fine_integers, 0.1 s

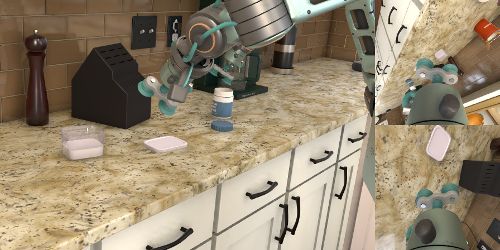R 524 -350 1173, 48 -2 -88, 88 5 48, 40. L 596 261 1253, 51 -47 -72, 80 -4 60, 40. Camera 445 1093 1475, 11 -95 -30, -99 -13 7
52375,-35023,117322,18832,19698,4609,4000,59631,26055,125334,18395,14991,1379,4000

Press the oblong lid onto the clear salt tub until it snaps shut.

56121,-32235,115008,15677,21826,3807,4000,61389,23294,124516,15901,16251,-139,4000
